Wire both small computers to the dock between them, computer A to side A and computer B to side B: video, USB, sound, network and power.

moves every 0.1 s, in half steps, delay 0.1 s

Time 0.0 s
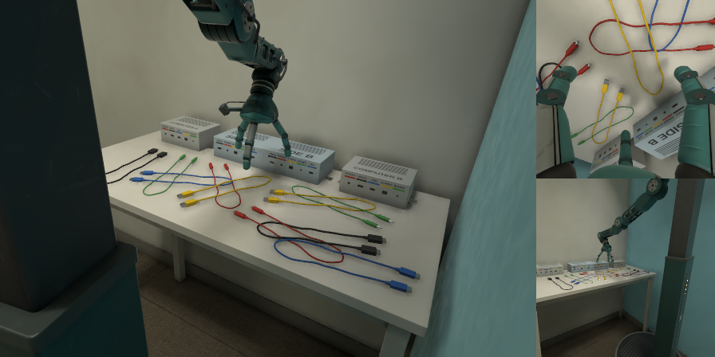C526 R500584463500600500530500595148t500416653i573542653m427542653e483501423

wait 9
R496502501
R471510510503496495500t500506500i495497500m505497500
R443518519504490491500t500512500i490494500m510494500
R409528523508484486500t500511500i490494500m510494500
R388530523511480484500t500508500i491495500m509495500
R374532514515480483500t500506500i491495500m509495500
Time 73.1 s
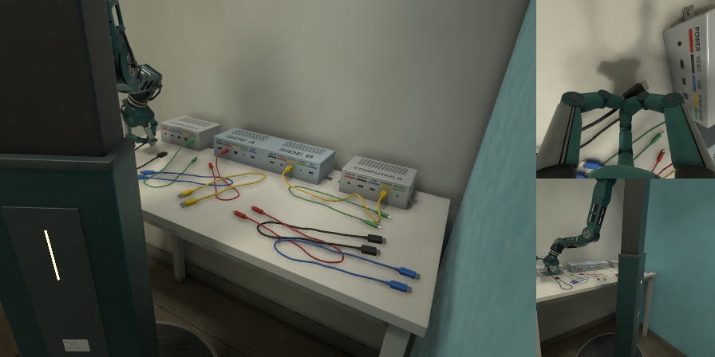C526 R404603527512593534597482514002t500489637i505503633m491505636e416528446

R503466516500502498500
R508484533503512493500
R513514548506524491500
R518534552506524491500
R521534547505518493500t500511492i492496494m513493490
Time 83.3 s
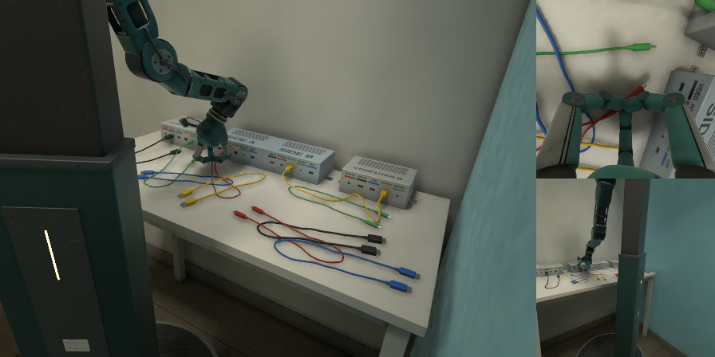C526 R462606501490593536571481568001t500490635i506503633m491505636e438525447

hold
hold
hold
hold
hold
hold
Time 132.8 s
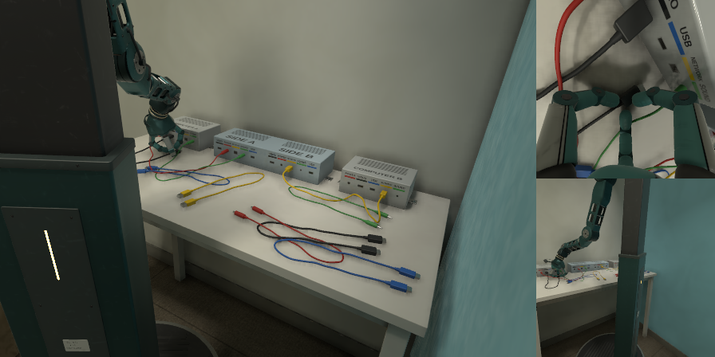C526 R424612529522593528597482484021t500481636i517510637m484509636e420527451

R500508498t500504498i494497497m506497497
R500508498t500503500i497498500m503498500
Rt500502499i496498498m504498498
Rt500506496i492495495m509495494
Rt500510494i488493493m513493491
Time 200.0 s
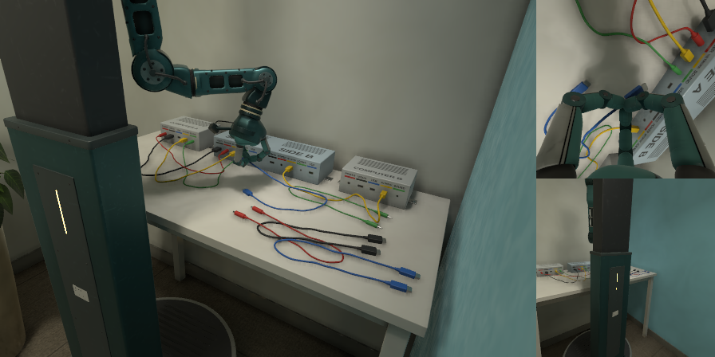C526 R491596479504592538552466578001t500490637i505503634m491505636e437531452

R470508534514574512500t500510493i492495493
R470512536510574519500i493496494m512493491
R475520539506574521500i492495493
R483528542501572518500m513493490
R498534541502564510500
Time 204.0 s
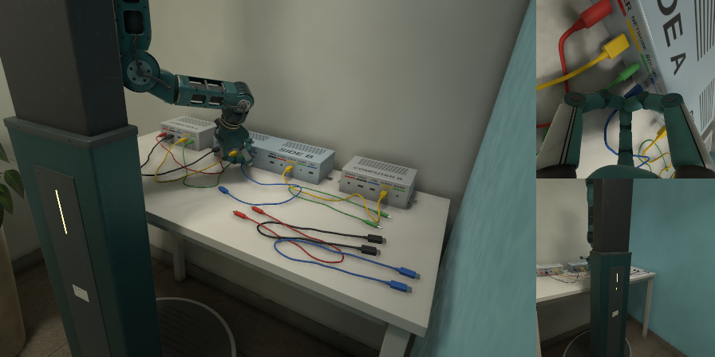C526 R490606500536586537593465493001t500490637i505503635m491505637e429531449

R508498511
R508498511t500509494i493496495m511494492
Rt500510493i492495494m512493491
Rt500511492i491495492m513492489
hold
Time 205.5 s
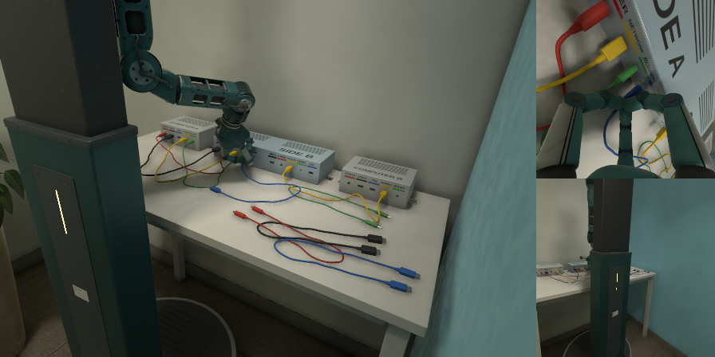C526 R490606501535586537593465493001t500490637i505503634m491505637e430531450

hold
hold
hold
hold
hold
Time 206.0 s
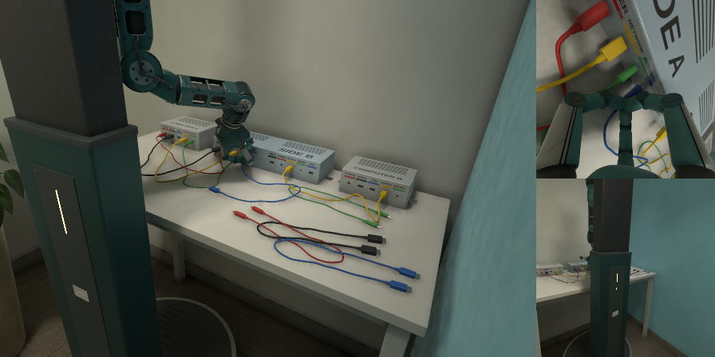C526 R490606501535586537593465493001t500490637i505503634m491505637e430531450

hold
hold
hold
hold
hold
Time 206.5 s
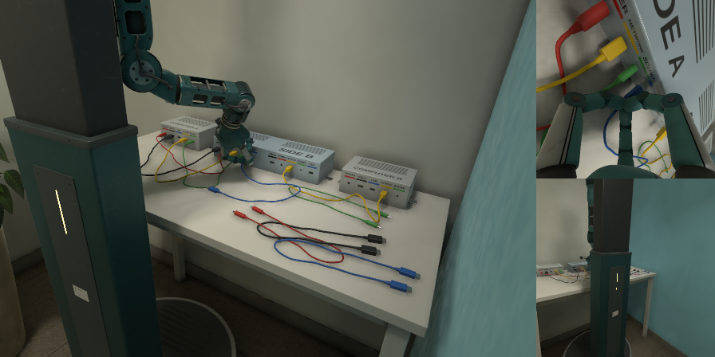C526 R490606501535586537593465493001t500490637i505503634m491505637e430531450

R510498512t500512491i489494491m515491487
R514498518t500516487i484491485m520488481
R517496523t500517487i484490484m521488480
R519496525
R524496528
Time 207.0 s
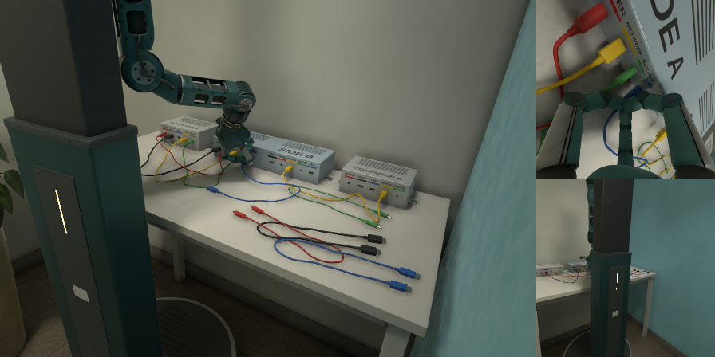C526 R490606502535587536594466493000t500490637i505503634m491505637e431531450

R526494532
hold
R519496523
R513498514
R505498505
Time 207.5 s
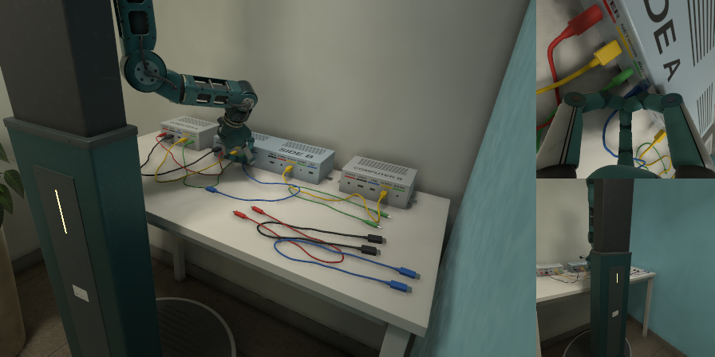C526 R491606503534587536594466493000t500490637i505503634m491505637e433531451

R502500498
R499500494t500517486m521488479
hold
Rt500514489i487492488m518490484
hold
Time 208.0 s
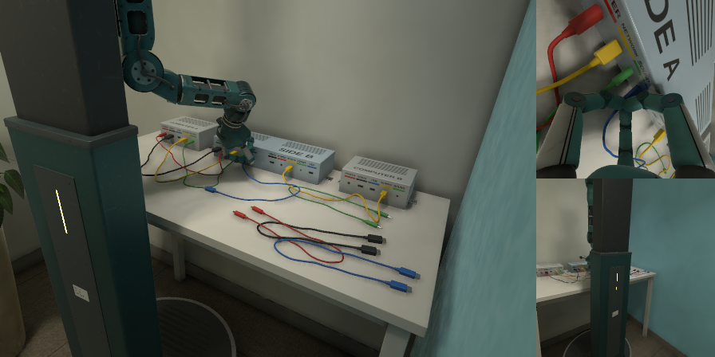C526 R491606502536586537593464493000t500490637i505503634m491505637e431531450

Rt500516488i485491486m520489482
R497502496t500516487i484491485m520488480
Rt500511491i490494490m515492486
Rt500500496i501500498m503498494
Rt500493499i509505501m495503498
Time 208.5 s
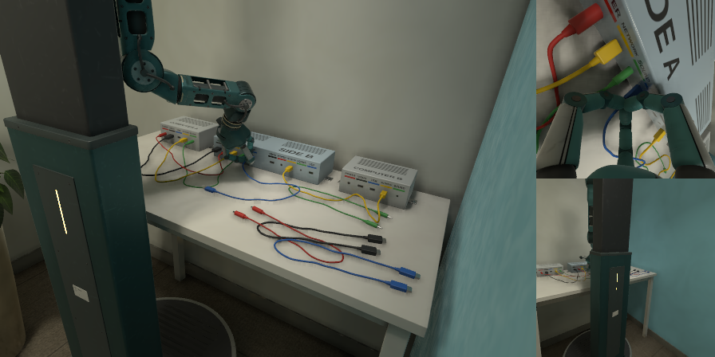C526 R491606502536586537593464493000t500490637i505503635m491505638e431531450

Rt500492500i510506502m493504499
Rt500492501m493504501
Rt500494501m496502501
R500500500
R500500500t500497501i502501501
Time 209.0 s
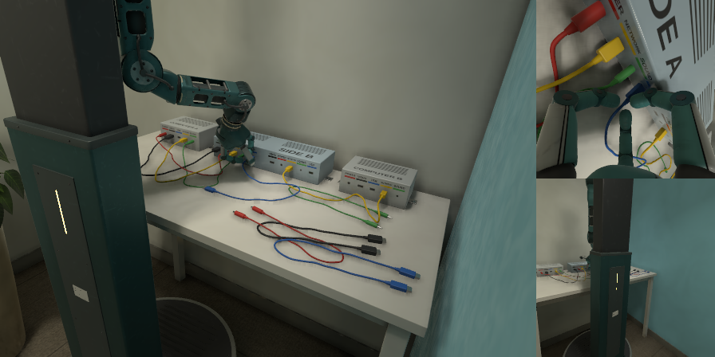C526 R491606502536586537593465493019t500481636i514508636m484509636e430531450

R497496494i502501501
R492490487t500497501i504502501
R486476478
R482462469500498500500t500499500i501500500
R480460459498492500500t500502500
R476466450498480502500
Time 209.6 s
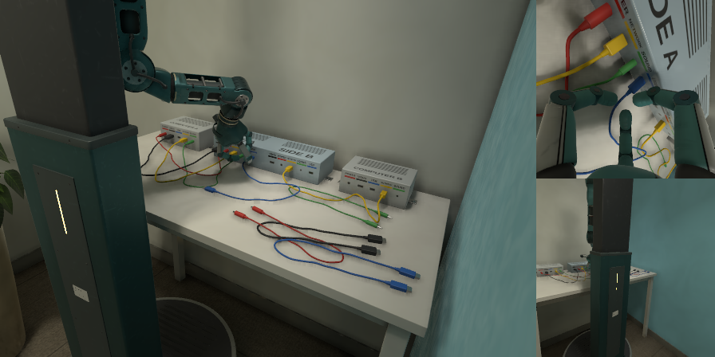C526 R488601497535586537593465493023t500478637i517510637m484509636e426531448

R475478446496458503500t500502500
R477488445494436501500m499500500
R481494451491426494500
R479498455491424483500
R480500459488422482500
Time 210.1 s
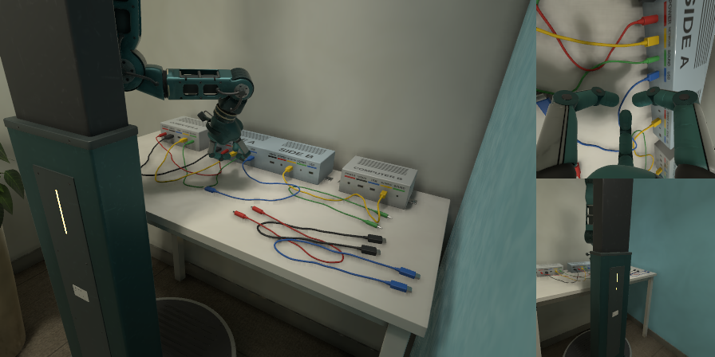C526 R482596484519587545588465532022t500481637i517510637m484509636e423531449

R480502461485422487500
R483502465480424494500
R485504464479424498500
R485508464477424506500
R483512463476426513500
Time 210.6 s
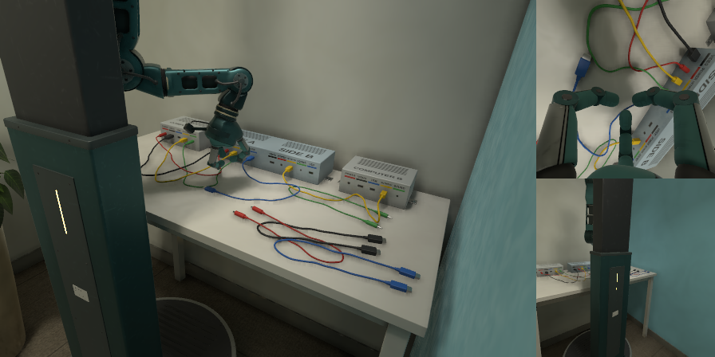C526 R476596474497592539543466583022t500481637i517510637m484509636e422531448

R481516463479436516500
R481520463483448516500
R483524466488468510500
R485524472494486503500
R491516483
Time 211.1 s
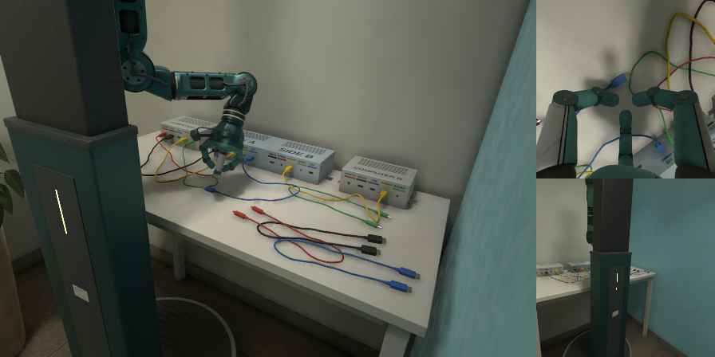C526 R471601464471594516498483599022t500481637i517510637m484509636e427531449

R497506494
hold
hold
R498522500500504500500
R496542499500508500500
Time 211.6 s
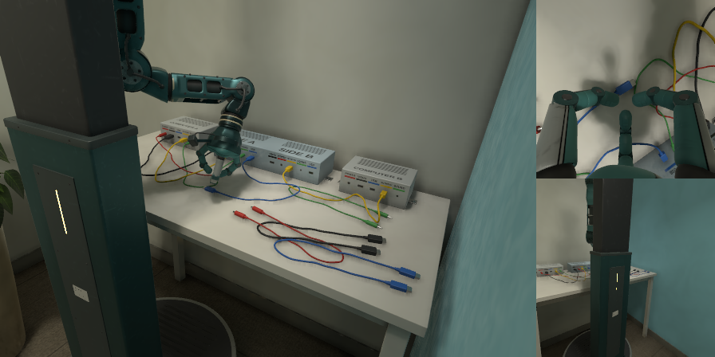C526 R470603462471595515497484599022t500481637i517510637m484509636e425531448

R496548499500508500500
R498540498500506500500
R500530500
R500518500t500503500i498499500m502499500
R500510500t500501499i499499499m501499499
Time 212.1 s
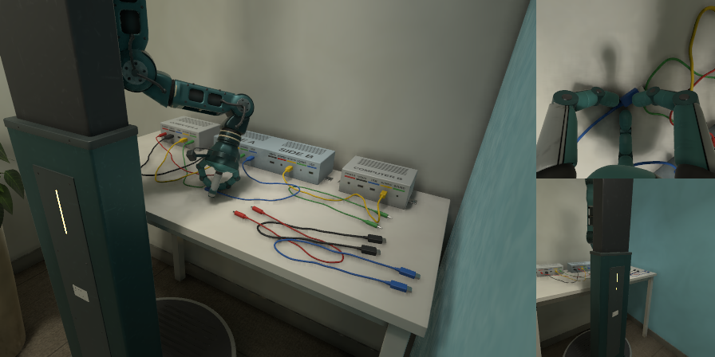C526 R469613462471594516502484599021t500481637i517510636m484509636e428531449

R500506500t500504498i495497497m505497497
R500504500t500503500i497498500m503498500
Rt500502499i497498499m503498499
Rt500505497i493496497m506496496
Rt500507495i490494494m510494493
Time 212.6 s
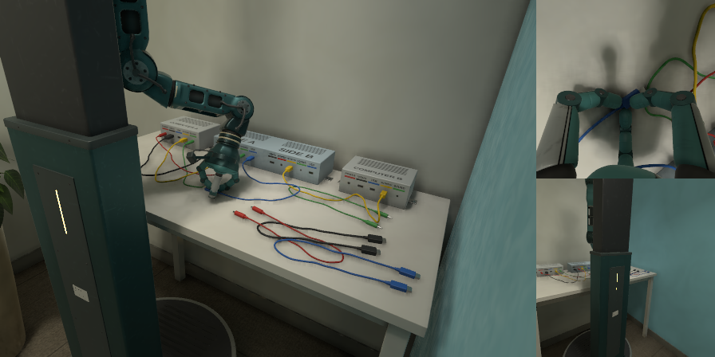C526 R469614462472594516502484599013t500485635i513508634m487507635e428531450

Ri493496496m509495493
R500498500t500505498i496497499m506496497
R500494500t500504499i499499501m504497498
R500490500m505497498
R500484500t500505498i498499500m506497497
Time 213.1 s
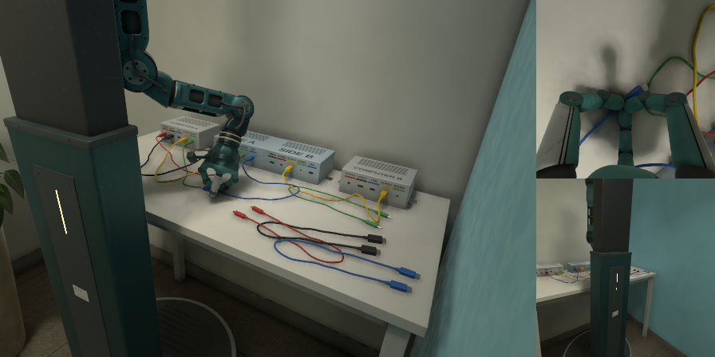C526 R469614462472595516502484599003t500488635i506504632m491505634e428531449

R500468500t500505497i497498499
R500456500t500505498m507496496
R498458500
R498468500i496498498
R500482500t500506497
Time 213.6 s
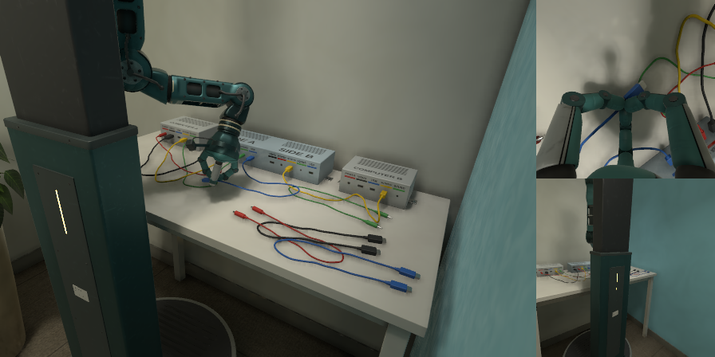C526 R469605462472595516502484599002t500490635i506503633m491505635e426531449

hold
hold
R500500500t500506496i495497497m508495494
R496496503
R487478517503502495500
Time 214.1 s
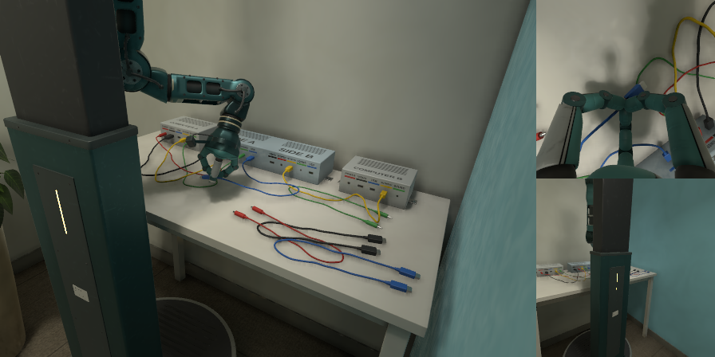C526 R469603462472595516502484599001t500490636i506503633m491505636e425531448

R473462538506506491500
R456462569515520485500
R444474594525536481500t500507495i494497496m510494493
R442486605529554490500t500508495i493496495m511494492
R446494604525566505500t500509494i492495494m512493491
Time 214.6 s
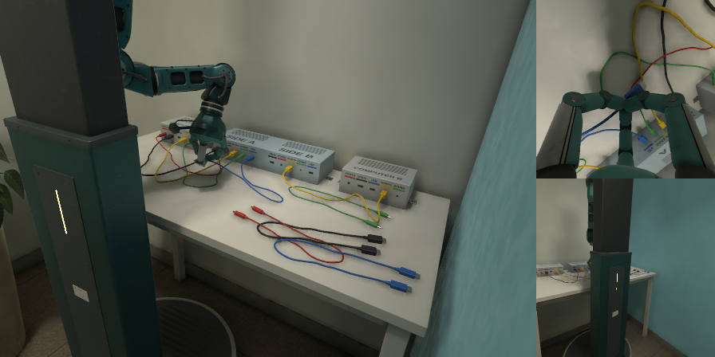C526 R460596478487594531517471594001t500490636i506503633m491505636e417530441

R448498601518570519500
R445502596507568527500t500509493m512493490
R440502591498564531500
R431502586493558530500
R419504578498560521500
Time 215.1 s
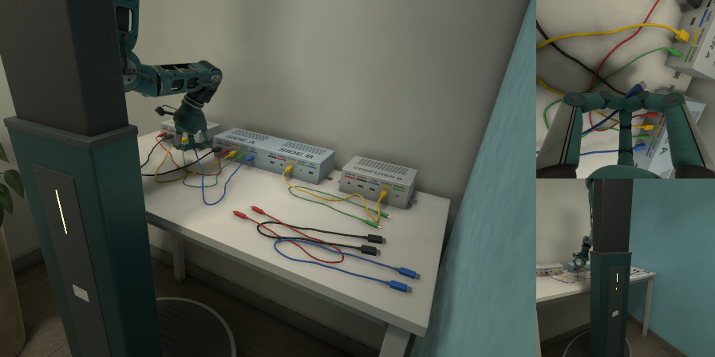C526 R446596503494590542570473566001t500490636i506503634m492505636e421530437

R412504574504564509500
R406504563507564503500
R406504561511560502500
R408512564510558500500
R416522571508554500500
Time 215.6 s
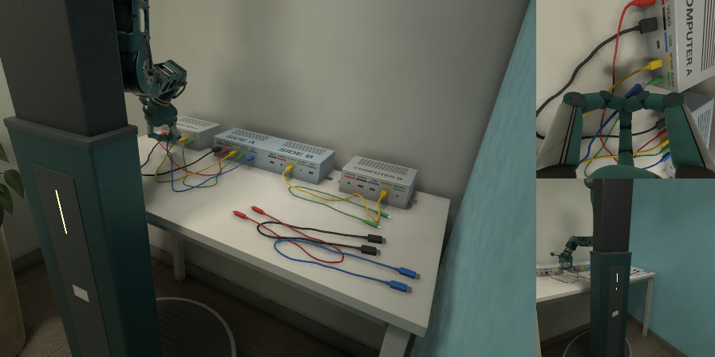C526 R424597520513589544595476520001t500490636i506503634m492505636e430530433

R446534571509544502500
R482546566506534501500
R510538553504522501500
R516520540
R514506520
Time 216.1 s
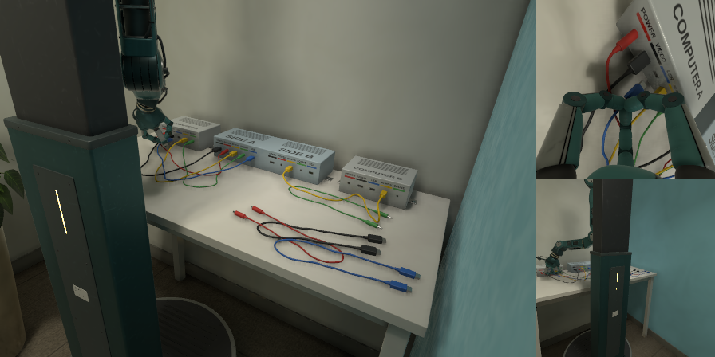C526 R416606536527587541596476488001t500490636i506503634m492505636e433531448

R505500507500500500500t500507495i495497496m509495493
hold
hold
hold
hold
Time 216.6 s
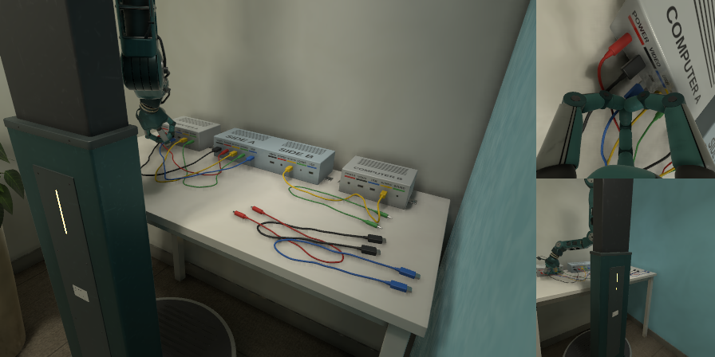C526 R417606537527587541596476488001t500490636i506503634m491505637e432531450

R505500505502502498500
R508500511503504493500
R508500513501504494500
R508502513
R506502511500502498500
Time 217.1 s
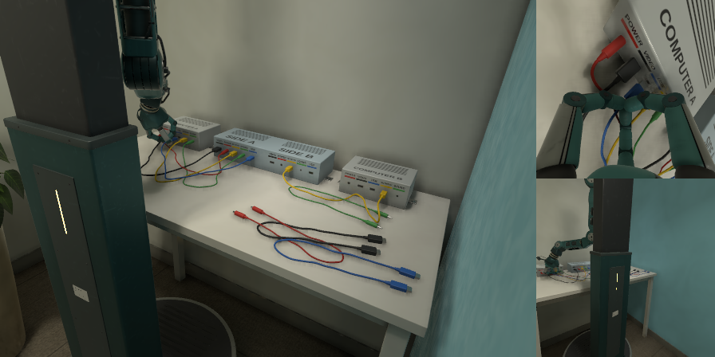C526 R419606539531586541595473486001t500490636i506503634m491505637e432531452

R504500509
R506500511t500508495i494496496m510494492
R508500513t500509494i492496495m511494491
Ri491495494m512493490
hold
